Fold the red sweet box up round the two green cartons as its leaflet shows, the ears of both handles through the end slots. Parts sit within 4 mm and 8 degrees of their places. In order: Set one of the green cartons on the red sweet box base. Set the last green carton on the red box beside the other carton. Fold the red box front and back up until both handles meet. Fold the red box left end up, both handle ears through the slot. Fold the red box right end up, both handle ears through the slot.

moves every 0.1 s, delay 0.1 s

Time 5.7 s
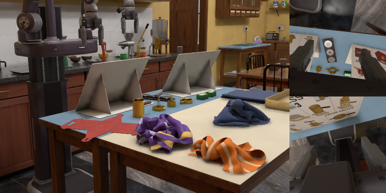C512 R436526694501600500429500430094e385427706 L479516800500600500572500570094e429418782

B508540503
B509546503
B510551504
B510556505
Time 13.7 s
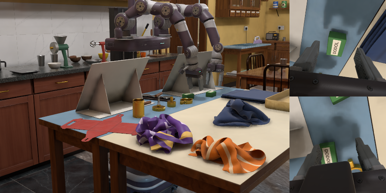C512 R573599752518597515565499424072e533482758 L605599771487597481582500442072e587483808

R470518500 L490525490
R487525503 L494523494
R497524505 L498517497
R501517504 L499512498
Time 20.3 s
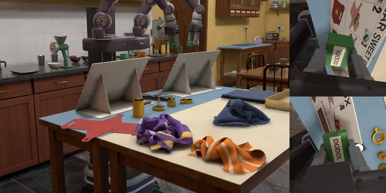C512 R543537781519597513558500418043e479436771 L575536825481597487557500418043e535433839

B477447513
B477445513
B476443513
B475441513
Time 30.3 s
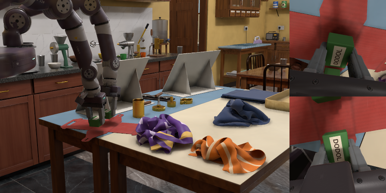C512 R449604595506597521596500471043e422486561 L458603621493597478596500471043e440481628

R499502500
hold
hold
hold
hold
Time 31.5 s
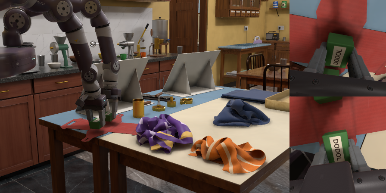C512 R449604596507597522596500471043e422486561 L458605621493597478596500471043e440483628

L497508501
L497511501
L498510500
L498507500501500499519
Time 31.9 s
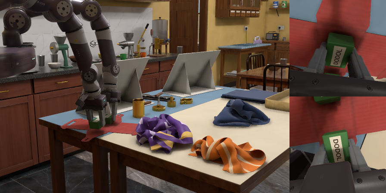C512 R449604596507597522596500471043e422486561 L458609622493597478596500471043e441487629

hold
hold
hold
R500500504 L500494499
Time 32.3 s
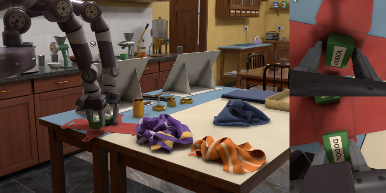C512 R449604596507597522596500471043e422486561 L457610622494597479596500471062e441487629

R503501513 L500485499501500500500
R505503521 L507477500502500500500
R506506525 L519474502503500501500
R505508521 L533479499503500501500
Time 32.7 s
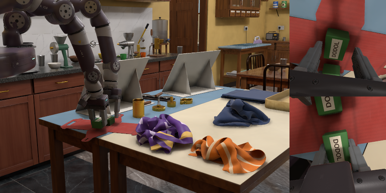C512 R451606604506598521596500472043e423490566 L461602623494598481596500471062e441480627

R503510512 L545489495503500501500
R501508504500500500519 L547496491503500501532
R500504501 L543498489503500500500
R499495500 L534499490503500499500
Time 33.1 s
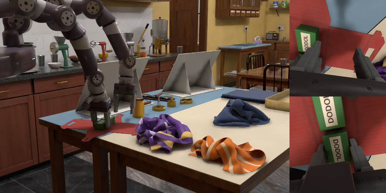C512 R452610607506598521596500472062e423495568 L480599619492599485596503471094e445485621

R497482500500501499500 L525499493502500500500
R488475503499501499500 L516500493
R471478509 L505502490501500499500
R469485511499500499500 L499502491
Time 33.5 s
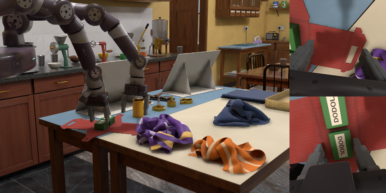C512 R447602609507598520596499471062e419486570 L488600616492599488596504471094e447490618

R482493505 L498500495
R495498501
hold
hold
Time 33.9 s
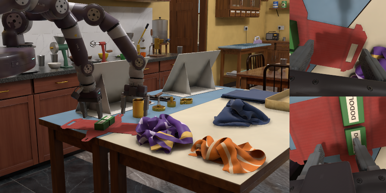C512 R442600611508598520596498471062e417484572 L488600615492599488596504471094e447491617

hold
hold
hold
hold
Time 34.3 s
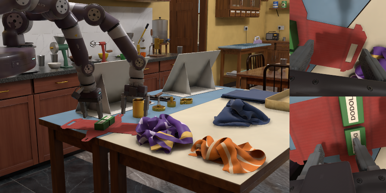C512 R442600611508598520596498471062e417484572 L488600615492599488596504471094e447490617

R498499500500500500532 L499499499
R480500508 L497502493
R458502520499500499500 L495507486
R498499499500500500500 L498498499
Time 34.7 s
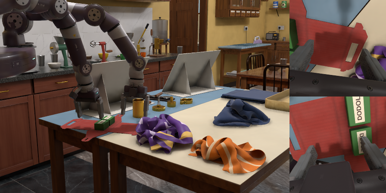C512 R434601615508598519596498471094e411483576 L487602612492599488596504471094e447491615

hold
hold
hold
hold
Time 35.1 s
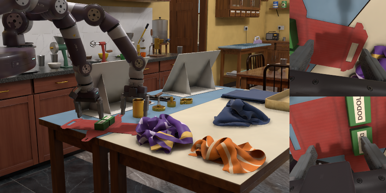C512 R440601612508598520596499471094e415484574 L488601614492599488596504471094e447490616

L498498500
L499499500
R500499499 L500499500 B499501499
R501499500500499500500 L500499501500499500500 B498501497
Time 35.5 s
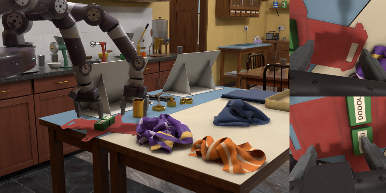C512 R439601612508598520596498470094e415484574 L488600614492599488596504471094e447491617

L499499502 B498502495
R499499500500499500500 L499499502500499500500 B497503494
R500499501500498500500 L500499503500498500500 B496504492
L500499505500498500500 B496504491
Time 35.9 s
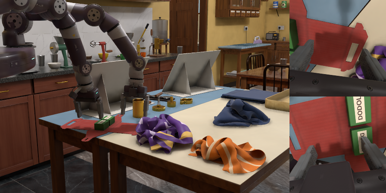C512 R439601613507598519596499471094e414484574 L488600614492599488596504472094e446491617

R501498501501498499500 L499498505500498500500 B495504489
R501499501501497499500 L500499505500497500500 B494505488
R500499502500497500500 L500499505501497500500 B494506487
R500499502500497500500 L500499507501497500500 B494507485
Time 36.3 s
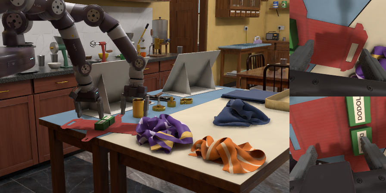C512 R439601613508598520596498471094e412485574 L488600614492599488596504472094e446491618

R501499502500497500500 L500499508500497499500 B493507484
R501499502500497500500 L500499509500497499500 B492508483
R501499503500496500500 L500498509500496500500 B491508482
R501499503500496500500 L500498509500496500500 B491508481
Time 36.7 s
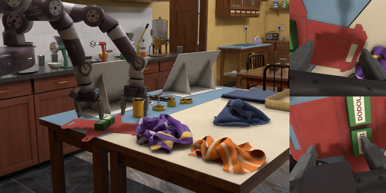C512 R439601613508598520596498471094e410485574 L488600615493599488596504472094e445491619

R501499502500496500500 L500499509500496500500 B490509480
R501499503500496500500 L501499510500496500500 B490510479
R501499503500496500500 L501499511500495500500 B490510478
R501499503500495500500 L501499512500495500500 B490510477
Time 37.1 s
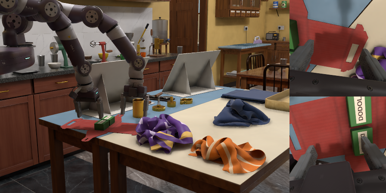C512 R439600613507598519596498471094e407487575 L487600615492599487596504472094e445492620

R502499503501495500500 L500499511501495500500 B489510476
R501499503501495500500 L500499511501495500500 B489511476
R501499503500495499500 L500498512500495500500 B488511476
R502499505500495499500 L501498513500495500500 B488511476
